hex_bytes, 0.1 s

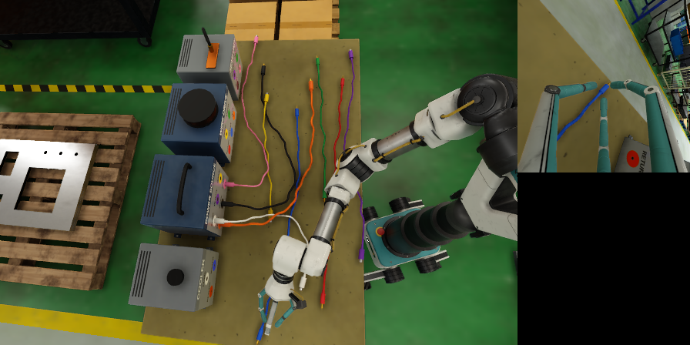R -86 1019 -155, -24 67 -71, -93 -37 -4, 31, tips 0 -22 200, 19 11 200, -19 11 199. Base. Camera 1089, -11 94 32, 99 12 0

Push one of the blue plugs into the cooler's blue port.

7F48308637C58657FFD24800800800800800800800800800800800800
